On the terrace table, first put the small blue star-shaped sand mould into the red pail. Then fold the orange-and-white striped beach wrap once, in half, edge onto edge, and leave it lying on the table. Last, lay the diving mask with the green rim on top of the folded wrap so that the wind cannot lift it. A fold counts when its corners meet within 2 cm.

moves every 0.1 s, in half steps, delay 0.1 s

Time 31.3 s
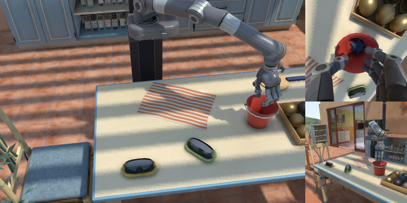C543 R634756529505600496544494410044t500465676i530533678m500532678r470532678e553669588

R435470522502492502500
R424496527504490502500
R416510528502488502500
R410512529502488502500
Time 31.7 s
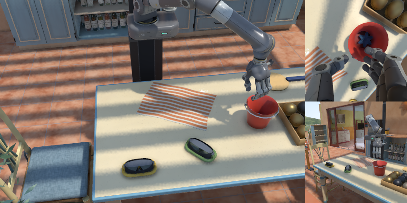C543 R619751534504600496550495414044t500465676i530533678m500532678r470532678e541648586

R403512533504488502500e431442492
R401514532504488502500
R403514533502486502500
R403514535502486502500
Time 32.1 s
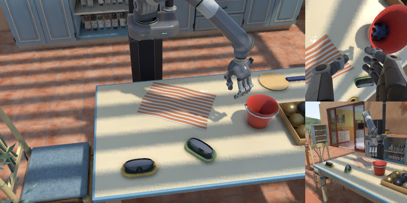C543 R598754541503600497559496419044t500465676i530533678m500532678r470532678e526633585

R405514533502488504500
R404514531503488504500
R404512531504486502500
R403512533502486502500
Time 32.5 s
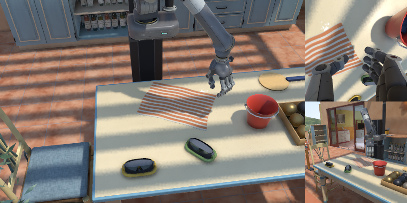C543 R577757549502600498567498425044t500465676i530533678m500532678r470532678e514624588

R403514533502488502500e448472510
R405514533502488502500e448476510
R404514531502488502500e452478512
R404512531502488504500e454478515
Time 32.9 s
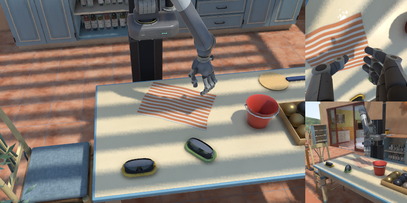C543 R556760556501600499574498433044t500465676i530533678m500532678r470532678e502617591

R405512533502486504500e456480515
R405514533502486502500e458482517
R404514531502488502500
R404514531502488502500
